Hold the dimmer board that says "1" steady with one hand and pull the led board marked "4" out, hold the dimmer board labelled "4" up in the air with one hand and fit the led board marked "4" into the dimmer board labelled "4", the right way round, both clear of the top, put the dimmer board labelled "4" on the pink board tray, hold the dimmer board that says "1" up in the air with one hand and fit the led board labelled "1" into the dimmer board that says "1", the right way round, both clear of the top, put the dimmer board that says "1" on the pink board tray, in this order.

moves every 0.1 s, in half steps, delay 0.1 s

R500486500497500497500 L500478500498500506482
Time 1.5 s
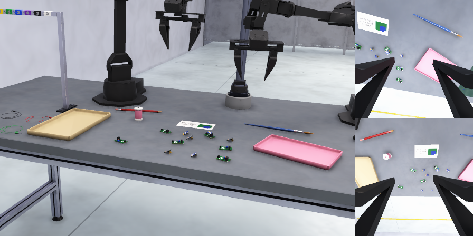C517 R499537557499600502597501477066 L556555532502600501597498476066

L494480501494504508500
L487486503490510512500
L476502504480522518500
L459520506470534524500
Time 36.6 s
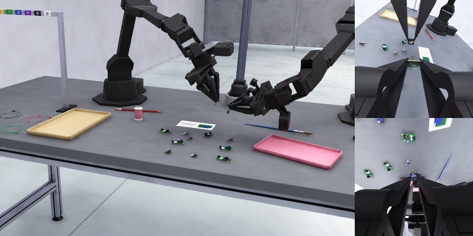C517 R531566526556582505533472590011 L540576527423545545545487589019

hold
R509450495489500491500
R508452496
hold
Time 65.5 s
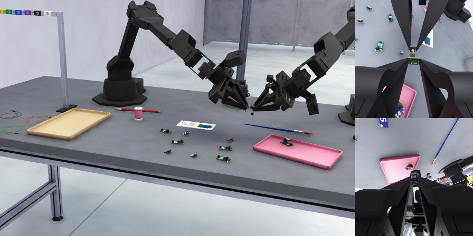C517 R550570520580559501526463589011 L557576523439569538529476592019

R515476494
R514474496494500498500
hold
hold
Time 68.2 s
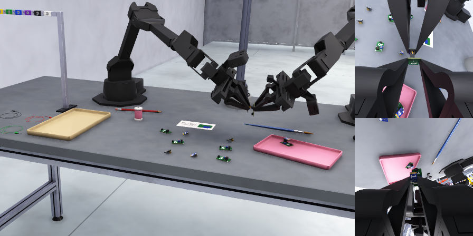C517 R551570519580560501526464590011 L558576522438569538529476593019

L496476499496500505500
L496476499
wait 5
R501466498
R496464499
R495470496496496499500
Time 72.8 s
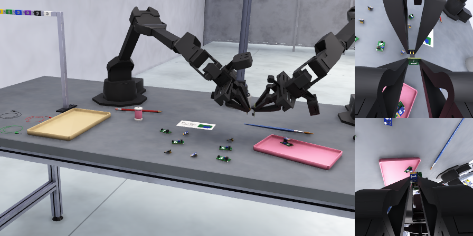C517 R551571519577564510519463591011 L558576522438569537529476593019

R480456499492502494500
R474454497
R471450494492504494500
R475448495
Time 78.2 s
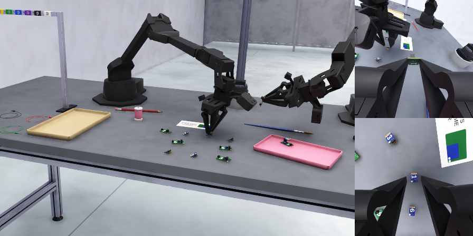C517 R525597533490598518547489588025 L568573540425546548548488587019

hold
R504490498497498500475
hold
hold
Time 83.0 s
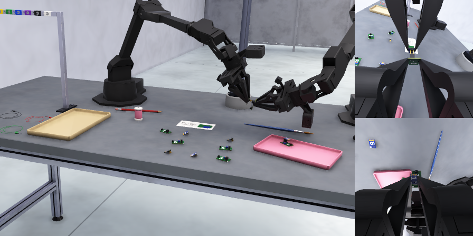C517 R553570535554584503537473589011 L560576537425545548548487587019

hold
R511476499
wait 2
R519472505 L485474506498502506500
R528466510494498495500 L480466512498504509500
R537466517495496493500 L474460520500504510500
R548466524494494492500 L469456529500506513500
R556470530495492491500 L464454538500508513500
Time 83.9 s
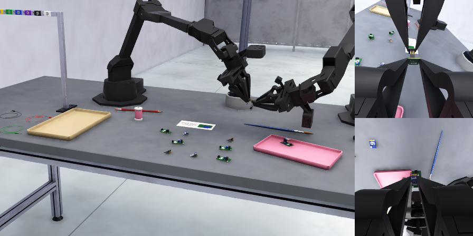C517 R553570535553585503538473588011 L560576537425545548548487587019

R563470536496490489500 L461452545
R570472541 L458450551500510516500
R571470545 L456448557
L455446559500512516500
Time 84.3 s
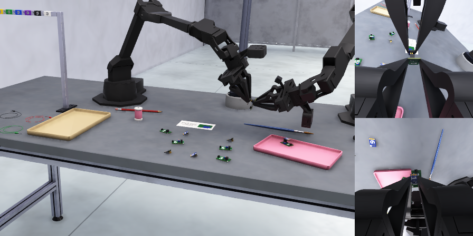C517 R554570535553585503538473588011 L560575537424544548548487587019

R567472544 L460450552
R549472532495492491500 L473460537497508510500
R532472518494494492500 L484470520497506507500
R517474504494496495500 L495478506495504503500
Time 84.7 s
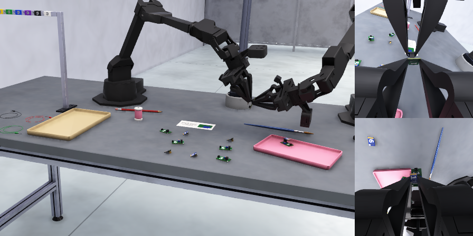C517 R554570535553585503538473588011 L559575538424543548548487587019

R505474494494498495500 L505486491494502501500
R498474490494500498500 L507488488494500501500
R493472487 L507488485
R496472489 L506484487
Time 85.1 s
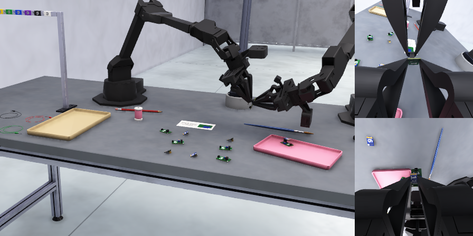C517 R554571535553585503538473589011 L559575538425544549549488586019

R501472493494500495500 L503482490
R502472494 L503482490496498505500
hold
hold
L502482491
L502482491497498503500
hold
hold
L502482491497498503512
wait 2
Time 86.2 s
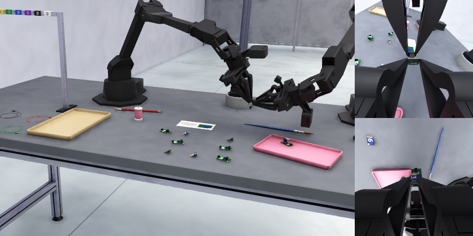C517 R554571535553585503538474589011 L560575538425545549549488586028

hold
L501478493
L505472494
L512462492498500506500
L530452488
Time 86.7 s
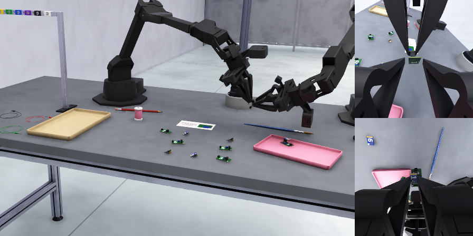C517 R554571535553585503538474589011 L560575537425545549549488586031

R502472494494498495500 L548442485
R506478489486490499500 L576436492496500505500
R511484483473478501500 L599432505
R518494471452458508500 L613434525
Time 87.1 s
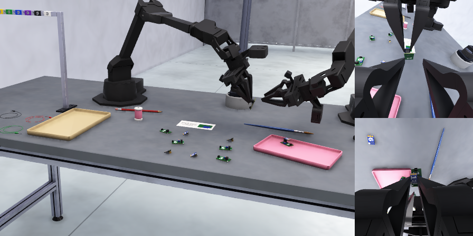C517 R554571534552585501534478591011 L570569537425544549550488586031

R526504462433436513500 L615442539
R531510453418418521500 L598454541
R534512445409406529500 L575466535
R532512438407400535500 L546476522
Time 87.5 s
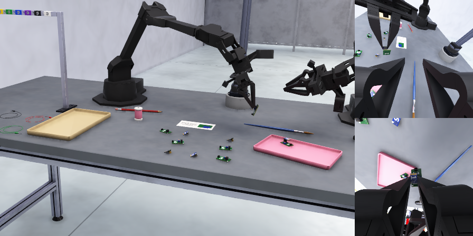C517 R557576528545589488494516598011 L586564543425544549549488586031

R533510437408396541500
R535510435408396546500
R536510437410396550500
R536512437413396556500
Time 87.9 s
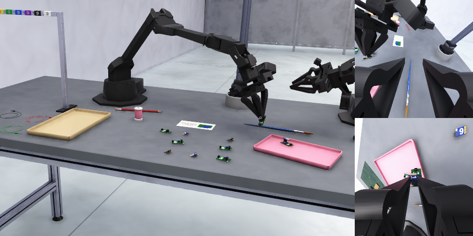C517 R561582518535588468435547560011 L589563544425544549549488586031

R536512439418398560500
R534510442422404561500
R531506446431414557500
R528496456442432546500
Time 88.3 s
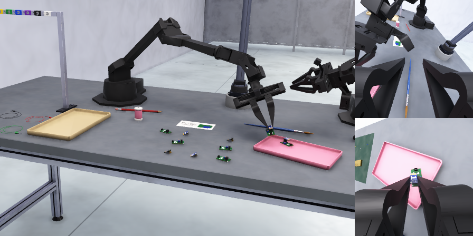C517 R564589510528582450405530496011 L589563544425544549549488586031

R524488468458450533500
R519478480472470519500
hold
hold
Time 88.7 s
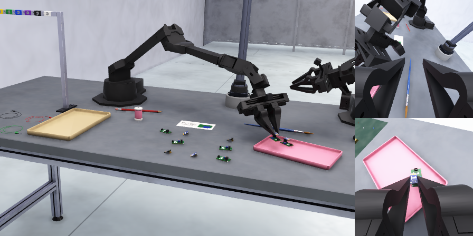C517 R566591506526578443405511473011 L589563544425544549549488586031

hold
R515466497
R515468497494498495500
R513472497
R511480499494500495500
R513492497
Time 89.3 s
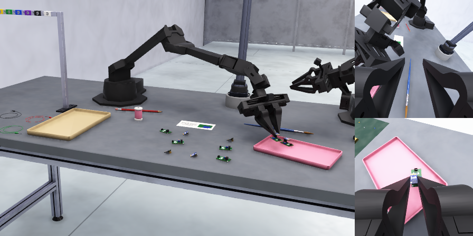C517 R566591506526578442405511472011 L589563544425544549549488586031

R513508497
R508522499498500499500
R507526501499500502500
R506516502
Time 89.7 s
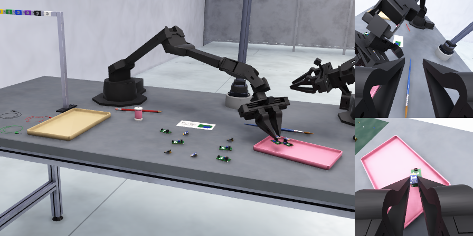C517 R566594505526577442405511472011 L589563544425544549549488586031

R507500501
R510488500
hold
hold
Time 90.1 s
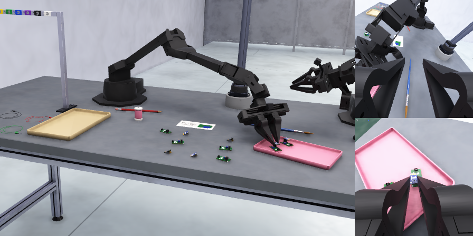C517 R566598505525577442404510473011 L589563544425544549549488586031

R509488502498500496511
hold
hold
hold
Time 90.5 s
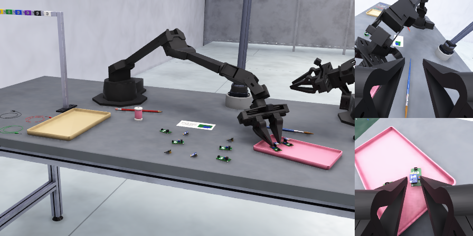C517 R566599505525578442404510473022 L589563544425544549549488586031

R509474502
R510448503494500495500
R511424506
R506406512492500494500
R500384518
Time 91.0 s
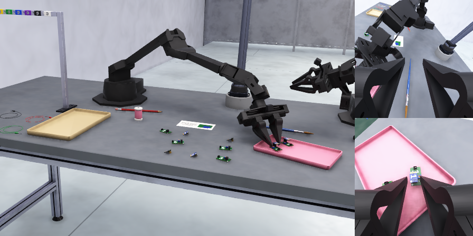C517 R565599506523578442404509474022 L589563544425544549549488586031

R489366527
R479358535492498491523
R472360541
R472370541
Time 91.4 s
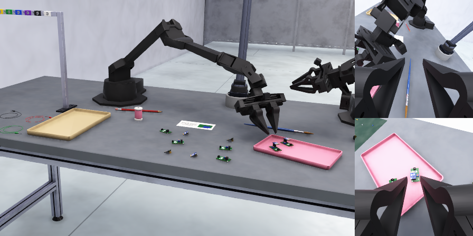C517 R562588510524578442404509473028 L589563544425544549549488586031

R477388535
R485408524
R494426513
hold
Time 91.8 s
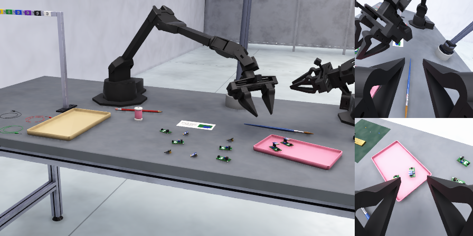C517 R557578515524578442404510473045 L589563544425544549549488586031

hold
hold
R507444501
hold
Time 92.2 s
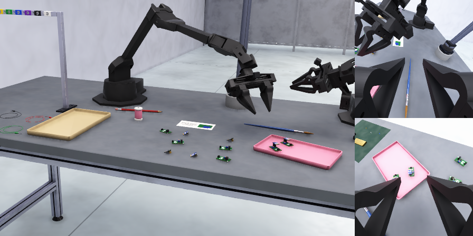C517 R557578516524578442404510473045 L589563544425544549549488586031

hold
hold
hold
hold
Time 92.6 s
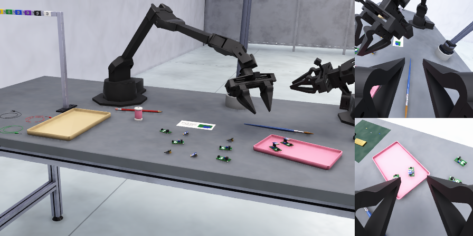C517 R557578516524578442404510473045 L589563544425544549549488586031

hold
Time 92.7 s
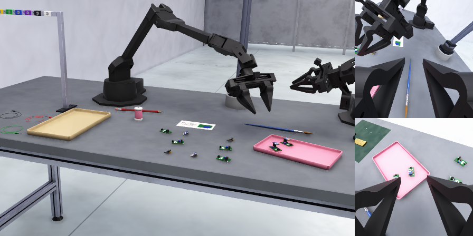C517 R557578516524578442404510473045 L589563544425544549549488586031

R507446501
done
